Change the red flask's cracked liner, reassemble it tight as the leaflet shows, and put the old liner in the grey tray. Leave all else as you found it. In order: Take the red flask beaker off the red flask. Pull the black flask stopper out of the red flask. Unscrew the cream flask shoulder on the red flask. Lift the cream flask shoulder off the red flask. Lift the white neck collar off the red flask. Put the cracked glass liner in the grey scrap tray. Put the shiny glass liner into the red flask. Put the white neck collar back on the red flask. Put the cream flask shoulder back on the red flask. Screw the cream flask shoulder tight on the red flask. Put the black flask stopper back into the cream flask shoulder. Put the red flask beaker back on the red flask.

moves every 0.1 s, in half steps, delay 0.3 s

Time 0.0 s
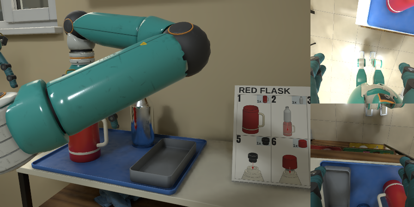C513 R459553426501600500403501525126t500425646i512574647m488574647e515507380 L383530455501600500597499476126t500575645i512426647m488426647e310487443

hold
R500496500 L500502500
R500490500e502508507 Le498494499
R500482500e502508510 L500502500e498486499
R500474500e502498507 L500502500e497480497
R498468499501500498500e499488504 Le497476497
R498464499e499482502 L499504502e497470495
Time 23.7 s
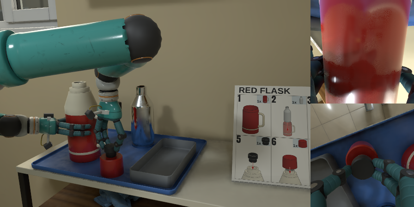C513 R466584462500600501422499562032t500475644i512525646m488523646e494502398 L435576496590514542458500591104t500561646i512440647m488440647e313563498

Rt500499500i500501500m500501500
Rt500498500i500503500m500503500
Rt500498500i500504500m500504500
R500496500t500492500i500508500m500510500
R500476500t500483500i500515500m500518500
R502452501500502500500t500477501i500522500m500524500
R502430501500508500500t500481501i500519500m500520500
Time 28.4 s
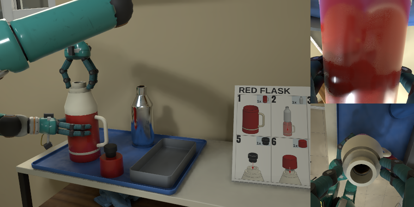C513 R437542495500600500597500477063t500457645i512537646m488538647e478484434 L435576496590514542458500591104t500561646i512439647m488440647e313563498

Rt500530493i500478495m500479495
Rt500541487i500469492m500470492
hold
Rt500540486i500469491m500469491
Rt500540486
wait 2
R502502501500484500500
R502502501500466500500
R502500501502444501500
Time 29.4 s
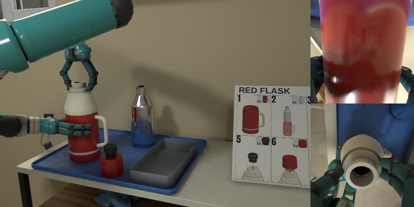C513 R437542495500600500597500477058t500460645i512535646m488536646e478484434 L435576496590514542458500591104t500561646i512439647m488440647e313563498

R502500501502424501500e503506500
R502500501502406501500
R502500501500394500500
R502500501500390500500e502512504
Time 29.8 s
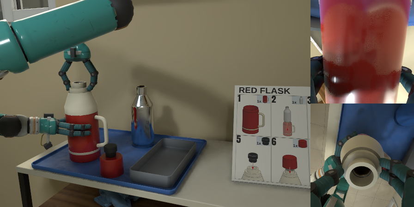C513 R437542495500600500600500507058t500460645i512535646m488536646e478486434 L435576496590514542457500590104t500561646i512439647m488440647e313563498

R502500501502390501500
R500500500502388501500
R502500501502388501500e502508501
R502500501502390501500
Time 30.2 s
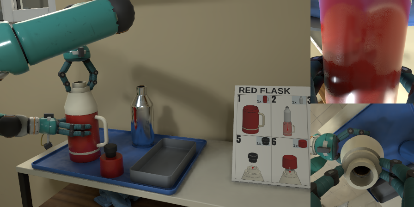C513 R437542495501600500574500567058t500460645i512535646m488536646e479488435 L435576496590514542458500591104t500561646i512439647m488440647e313563498

R503500500500390500500
R503500500500390500500
R502500501502388501500e502508501
R503500500502388501500
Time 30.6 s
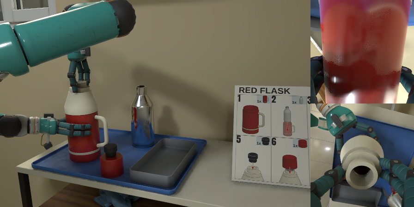C513 R436542495500600500501500600058t500460645i512535646m488536646e479490435 L435576496590514542458500591104t500561646i512439647m488440647e313563498

R503500500503390500500
R502500501503390500500
R502500501502390501500e502508501
R503500500502390501500
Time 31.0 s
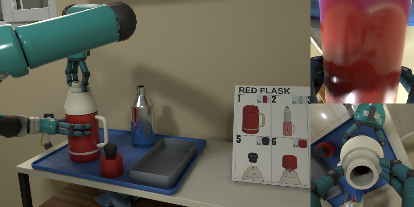C513 R436542495500600500427500569058t500461645i512536646m488536646e479492435 L435576496590514542458500591104t500561646i512439647m488440647e313563498

R503500500502390501500
R502500501502388501500e502508501
R502500501502388501500
R502500501502390501500
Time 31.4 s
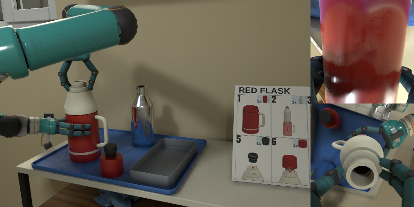C513 R436542495500600500401500484058t500461645i512536646m488536646e480495436 L435576496590514542458500591104t500561646i512439647m488440647e313563498

R502500501500392500500
R502500501500400500500e499504502
R502500501500414500500
R502500501502434501500
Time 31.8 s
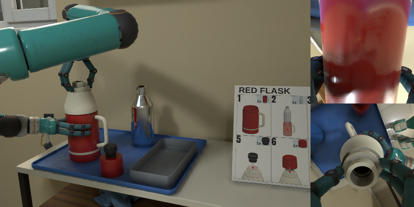C513 R437542495500600500444500417058t500461645i512536646m488536646e480498437 L435576496590514542457500591104t500561646i512439647m488440647e313563498

R502500501500454500500
R503500500500476500500
hold
hold
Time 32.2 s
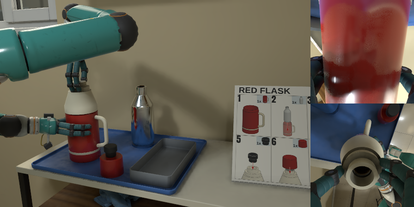C513 R437542495500600500494500400058t500461645i512536646m488536646e480498437 L435576496590514542457500591104t500561646i512439647m488440647e313563498

R502498501t500530492i500475495m500476495
Rt500511499i500491499m500491499
Rt500499500i500501500m500501500
R502498501500502500500t500498500i500502500m500502500
R502500501500516500500t500497500i500503500m500503500
R499502502500534500500t500497500i500503500m500503500
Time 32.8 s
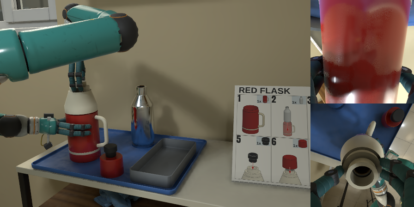C513 R437541495500600500505500400061t500459645i512537646m488538647e480499437 L435576496590514542458500591104t500561646i512439647m488440647e313563498

R499504502499554502500t500494500i500507500m500507500
R499502502499574502500t500496500m500505500
R502502501497592500500t500498500e500486497
R502502501498604499500
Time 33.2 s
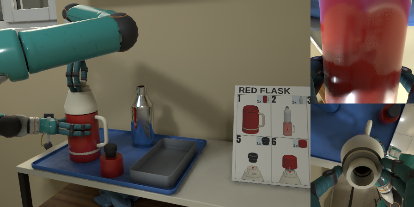C513 R437542495500600500481500402069t500455645i512541646m488542647e480498437 L435576496590514542458500591104t500561646i512439647m488440647e313563498

R502500501498610499500
R500500500497610500500
R500500500499610502500
R502500501498610499500e500486494
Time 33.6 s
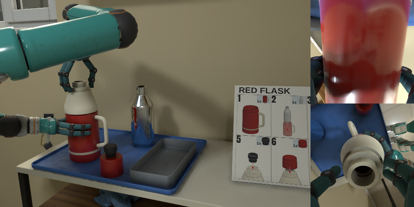C513 R437542495500600500420500440075t500453645i512545646m488545646e480496436 L435576496590514542458500591104t500561646i512439647m488440647e313563498

R502500501498610499500
R500500503500612500500
R500502500499612502500
R500500500497610500500e500486497
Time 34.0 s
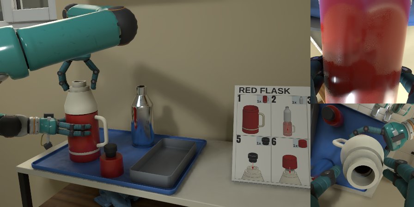C513 R437541495500600500402500517075t500453645i512545646m488545646e480494436 L435576496590514542458500591104t500561646i512439647m488440647e313563498

R502500501497610500500
R502502501498610499500
R503500500498612499500
R502500501500610500500e498488496
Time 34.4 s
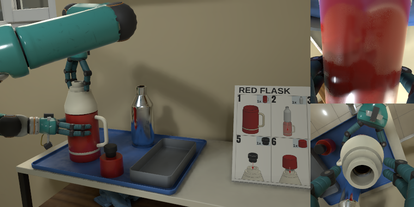C513 R436542495500600500437500578075t500453645i512545646m488545646e479492435 L435576496590514542458500591104t500561646i512439647m488440647e313563498

R502500501500610500500
R500500500499612502500
R500502500497612500500e497484497
R502502501498610499500
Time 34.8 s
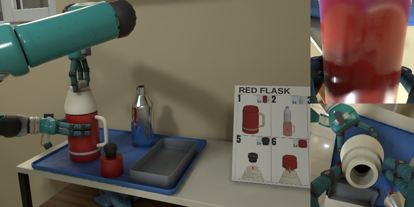C513 R437541495500600500514499599075t500453645i512545646m488545646e479490435 L435576496590514542458500591104t500561646i512439647m488440647e313563498

R500500503498610499500
R500500500500608500500
R500502500500598500500
R502500501500586500500e495486496
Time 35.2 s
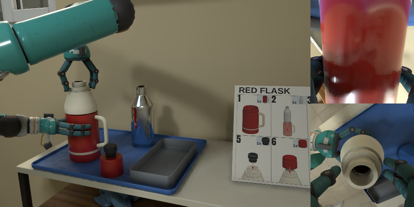C513 R437542495500600500588500548075t500453645i512545646m488545646e478486434 L435576496590514542458500591104t500561646i512439647m488440647e313563498

R502500501499566502500
R502500501500546500500
R502506501498524499500
R499500502500508500500
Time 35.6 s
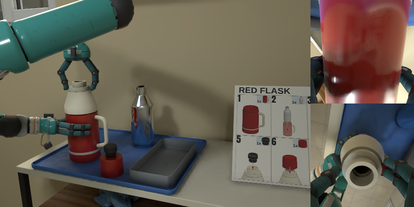C513 R437541495500600500600500492075t500453645i512545646m488545646e478485434 L435576496590514542458500591104t500561646i512439647m488440647e313563498

hold
R502500501
Rt500505500i500495500m500496500
R502500501t500506500m500495500
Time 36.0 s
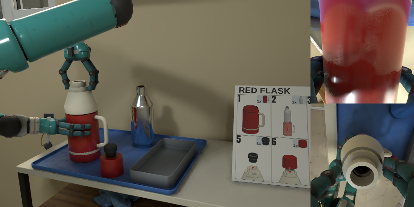C513 R436542495500600500597500476075t500453645i512545646m488545646e478484433 L435576496590514542458500591104t500561646i512439647m488440647e313563498

R500498500i500495500m500495500
R500500500t500505500i500495500m500495500
R502502501t500505500i500495500m500495500
Rt500500501i500495500m500499500
Rt500506500m500495500
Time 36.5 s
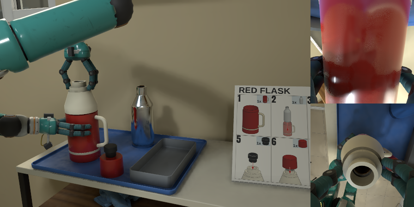C513 R436541495500600500597500477065t500458645i512541646m488541647e478484433 L435576496590514542458500591104t500561646i512439647m488440647e313563498

Rt500522496i500485498m500484498
Rt500537489i500474494m500473494
Rt500540486i500470492m500469492
R503502500500496500500t500541485i500469491m500468491
R503502500500484500500t500540485
R503502500500466500500
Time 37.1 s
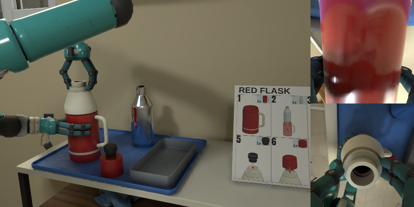C513 R436541495500600500597500477059t500461645i512537646m488538647e478484433 L435576496590514542458500591104t500561646i512439647m488440647e313563498

R502500501500444500500
R502500501500424500500
R503500500502408501500e503506500
R503500500502396501500
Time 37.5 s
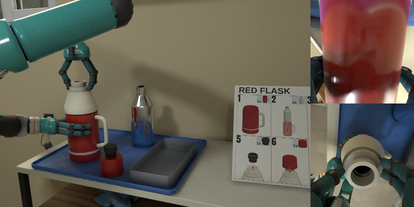C513 R436541495500600500600500494058t500462645i512537646m488538646e478485434 L435576496590514542458500591104t500561646i512439647m488440647e313563498

R502500501502390501500
R503500503500388500500
R503500503500388500500e502506501
R503498503502388501500
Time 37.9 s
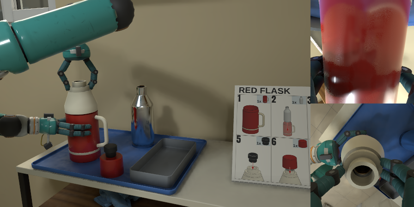C513 R436541495500600500586500551058t500462645i512537646m488538646e478486434 L435576496590514542458500591104t500561646i512439647m488440647e313563498

R503498503502390501500
R503498503502390501500
R502498501502390501500
R502498501503388500500e502506501
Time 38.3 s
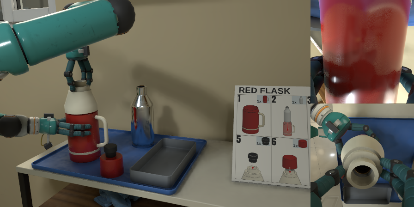C513 R436541495500600500521500598058t500462645i512537646m488538646e479489434 L435576496590514542458500591104t500561646i512439647m488440647e313563498

R503498503503390500500
R502498504502390501500
R500498503502390501500
R500498503502388501500e502506501
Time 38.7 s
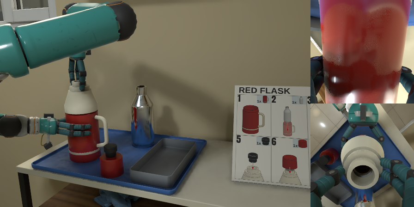C513 R437541495500600500443500582058t500462645i512537646m488538646e479492435 L435576496590514542458500591104t500561646i512439647m488440647e313563498

R500496503502388501500
R500496503502390501500
R500496503502390501500
R500496500502388501500e500506500
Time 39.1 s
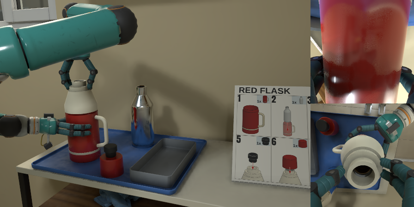C513 R437541495500600499400500504058t500462645i512537646m488538646e480494436 L435576496590514542458500591104t500561646i512439647m488440647e313563498

R500496500502388501500
R500496500502390501500
R500496500500402503500
R502496501499416502500e499502502
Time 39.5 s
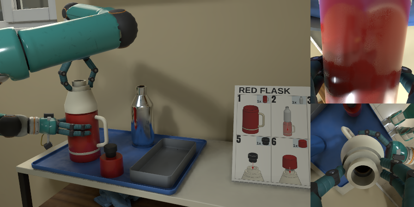C513 R437541495501600500429501430058t500462645i512537646m488538646e480496437 L435576496590514542458500591104t500561646i512439647m488440647e313563498

R502502501500434500500
R500502500500452500500
R500502500500474500500
hold
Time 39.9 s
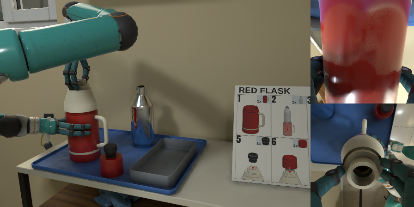C513 R437540495500600500489500401058t500462645i512537646m488538646e480498437 L435576496590514542458500591104t500561646i512439647m488440647e313563498

hold
R502478501
R502450501
R500420500e487442497
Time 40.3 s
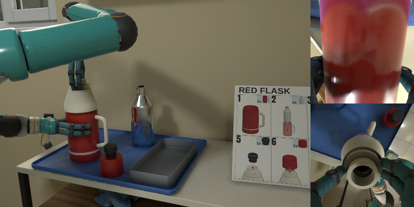C513 R437540495500600500506500400058t500462645i512537646m488538646e480498437 L435576496590514542458500591104t500561646i512439647m488440647e313563498

R506408500500506500500e484420491
R528416501500528500500e490428478
R554446502499554502500e501448469
R575472502500572500500e508460460
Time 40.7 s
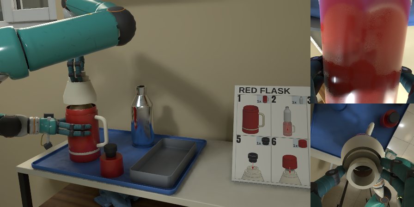C513 R437528495500600500505500400058t500462645i512537646m488538646e477487436 L435576496590514542458500591104t500561646i512439647m488440647e313563498

R582498502498580499500
R584504501500582500500
R584512501500584500500
R581520501498582499500
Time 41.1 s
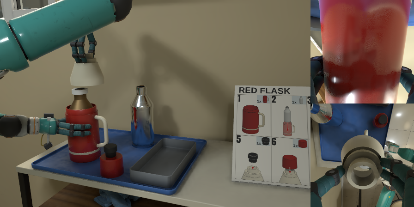C513 R449518495500600500464500407058t500462645i512537646m488538646e479479429 L435576496590514542458500591104t500561646i512439647m488440647e313563498

R578532501498582499500e514508478
R572552502500580500500e515512479
R564572502500576500500
R546592502500560500500
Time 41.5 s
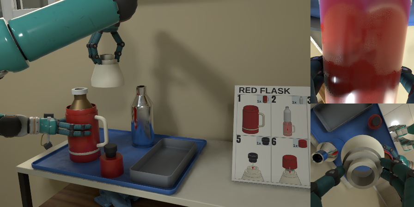C513 R464520495500600500421500439058t500462645i512537646m488538646e481481425 L435576496590514542458500591104t500561646i512439647m488440647e313563498

R528604501500544500500
R513608500500532500500
R507610501500528500500
R504610501500526500500
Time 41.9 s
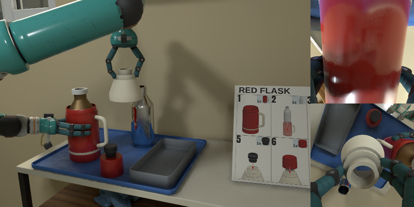C513 R478538494500600500400500492058t500462645i512537646m488538646e486488421 L435576496590514542458500591104t500561646i512439647m488440647e313563498

R506608502500524500500
R506608502500524500500
R507602501500522500500
R503582500500516500500e501530508
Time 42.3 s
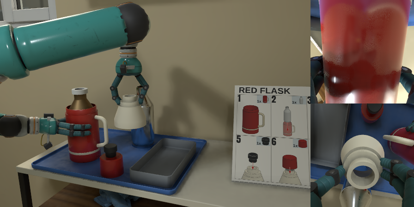C513 R480561494500600500401500513058t500462645i512537646m488538646e488498421 L435576496590514542458500591104t500561646i512439647m488440647e313563498

R503560500502508501500e500518506
R502538501502504501500
R500528500
R500516500
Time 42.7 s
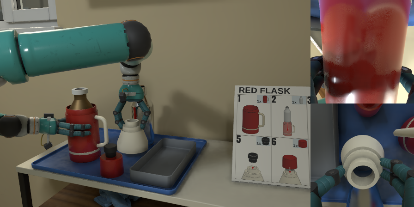C513 R481581494500600500404500527058t500462645i512537646m488538646e488505423 L435576496590514542458500591104t500561646i512439647m488440647e313563498

hold
hold
R503502500t500521495i500483497m500483497
R503500500t500499500i500499500m500499500
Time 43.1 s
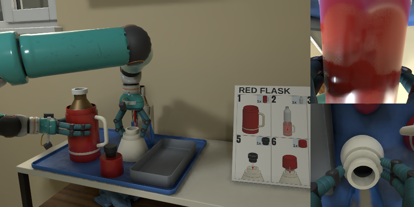C513 R481585494500600500404500528058t500463645i512537646m488538646e488506424 L435576496590514542458500591104t500561646i512439647m488440647e313563498

Rt500498500i500501500m500501500
Rt500498500i500502500m500502500
Rt500497500i500503500m500503500
R502496501t500492500i500508500m500507500
R502474501t500491500i500509500m500509500
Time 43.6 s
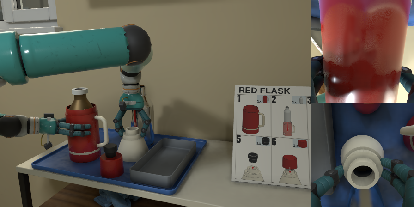C513 R481585494500600500404500528063t500460645i512539646m488540646e488506424 L435576496590514542458500591104t500561646i512439647m488440647e313563498

R500450500t500493501i500507500m500506500
R499426502t500497501i500503500m500502500
R497410500500502500500
R497400500498504499500
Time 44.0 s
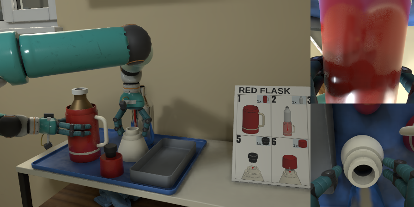C513 R481582494500600500404500528078t500452645i512547647m488548647e489504422 L435576496590514542458500591104t500561646i512439647m488440647e313563498

R496396502498506499500e493454496
R494394500499508502500e491454498
R490396499499510502500e490458499
R476402500500510500500e488462505
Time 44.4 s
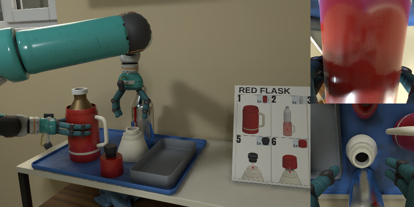C513 R480562494500600500405500530081t500450646i512548646m488548647e488496421 L435576496590514542458500591104t500561646i512439647m488440647e313563498

R458408503498512499500e484462510
R432430502497514500500e481466516
R414454502497514500500
R402476500500514500500
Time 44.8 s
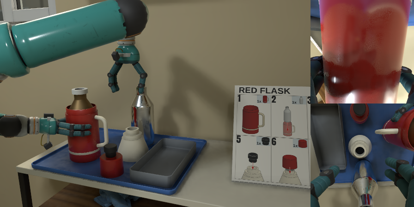C513 R477542494500600501407500536081t500450646i512548646m488548647e486489421 L435576496590514542458500591104t500561646i512439647m488440647e313563498

R397494501500514500500
R399504500499514502500
R404506501499512502500
R425504501499510502500e478488529
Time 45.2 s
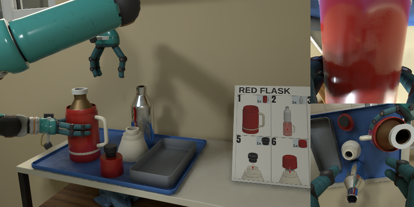C513 R460531495500600500411500546081t500450646i512548646m488548647e482483425 L435576496590514542458500591104t500561646i512439647m488440647e313563498

R449502501499506502500
R476502500
hold
hold
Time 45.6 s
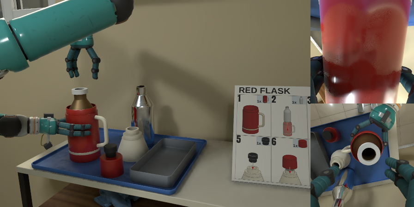C513 R440532495500600500416500554081t500450646i512548646m488548647e478481432 L435576496590514542458500591104t500561646i512439647m488440647e313563498

hold
R502512501t500506500i500495500m500495500
R502524501
R502530501i500495500m500495500
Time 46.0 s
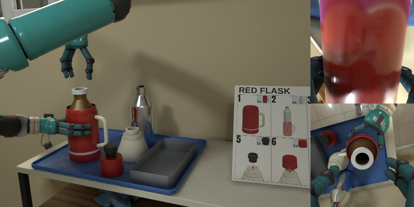C513 R437532495500600500416500554081t500450646i512548646m488548647e477481433 L435576496590514542458500591104t500561646i512439647m488440647e313563498

R500528500i500495500m500495500
R500526500i500495500m500495500
R503524500t500504500i500495500m500495500
R503522500i500495500m500495500
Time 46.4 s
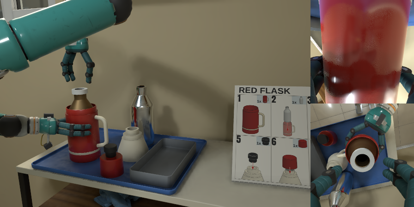C513 R437536495500600500416500554071t500456646i512544646m488544647e478483433 L435576496590514542458500591104t500561646i512439647m488440647e313563498

R502520501t500504500i500495500m500495500
R500520503t500505500i500495500m500495500
R502520501t500505500i500495500m500495500
R500512500t500505500i500495500m500495500
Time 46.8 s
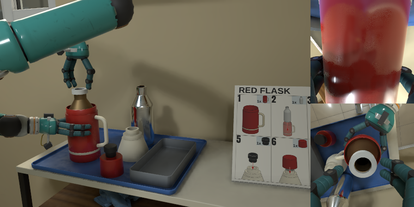C513 R437541495500600500416500554063t500459646i512539647m488539647e478485433 L435576496590514542458500591104t500561646i512439647m488440647e313563498

R500504500500502500500t500505500i500495500m500495500
Rt500505500i500495500m500495500
Rt500501500i500499500m500495500
Rt500504499i500497499m500497499
